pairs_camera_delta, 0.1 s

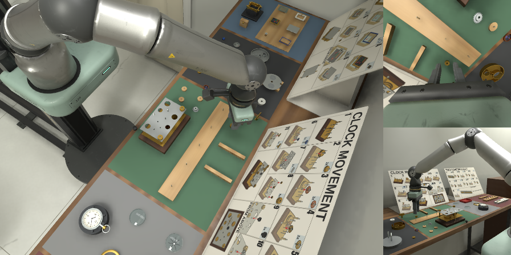R 124 -21 792, -1 45 89, -15 -88 45, 30. Base. Camera 1586, 1 -46 -89

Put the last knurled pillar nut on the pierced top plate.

position x=+1 y=+2 z=+5 rotation rx=+0.0 ry=-0.2 rz=-0.3 | base forward=+0 left=+0 turn_left=+0.0
